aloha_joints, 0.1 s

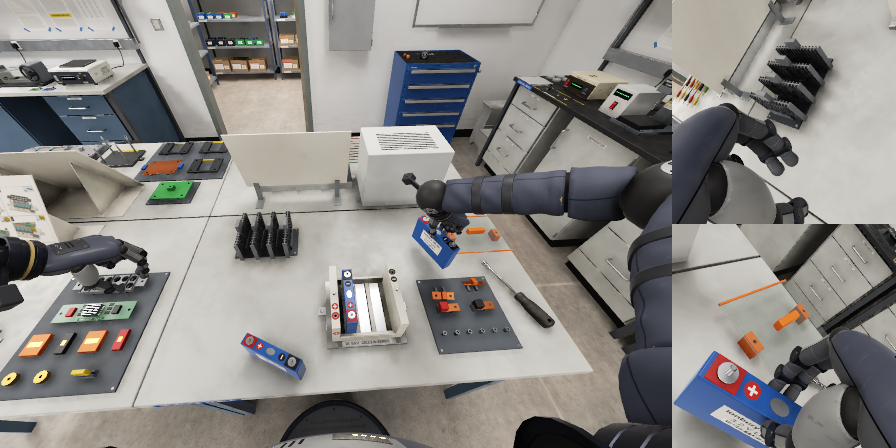R joints 96 42 -123 95 58 -82 129, 570 -332 139, 1 -2 -100, 40 -92 3, 21, tips 15 27 124, 24 64 126, 6 64 126, -10 40 58, -21 40 53. L joints 112 105 -114 122 97 -56 -21, 392 399 245, 1 0 -100, -82 58 0, 27, tips 15 -26 125, 24 -68 126, 6 -68 125, -10 -40 66, -22 -39 60. Torso joints 866. Base. Camera 130 -4 676, 67 -4 -74, -5 -100 0
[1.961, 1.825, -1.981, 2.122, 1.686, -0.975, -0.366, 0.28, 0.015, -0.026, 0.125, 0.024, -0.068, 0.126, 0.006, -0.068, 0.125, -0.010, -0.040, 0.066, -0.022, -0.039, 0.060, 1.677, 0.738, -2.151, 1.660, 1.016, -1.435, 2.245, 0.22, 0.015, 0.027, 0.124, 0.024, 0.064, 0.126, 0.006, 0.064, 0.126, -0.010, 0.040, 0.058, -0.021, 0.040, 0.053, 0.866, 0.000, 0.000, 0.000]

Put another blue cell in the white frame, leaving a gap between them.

[1.961, 1.828, -1.981, 2.124, 1.685, -0.976, -0.368, 0.28, 0.015, -0.026, 0.125, 0.024, -0.068, 0.126, 0.006, -0.068, 0.126, -0.010, -0.040, 0.066, -0.021, -0.039, 0.060, 1.733, 0.828, -2.153, 1.849, 0.902, -1.382, 2.103, 0.07, 0.018, 0.053, 0.115, 0.022, 0.050, 0.122, 0.005, 0.051, 0.120, -0.010, 0.041, 0.057, -0.021, 0.041, 0.052, 0.866, 0.000, 0.000, -0.001]
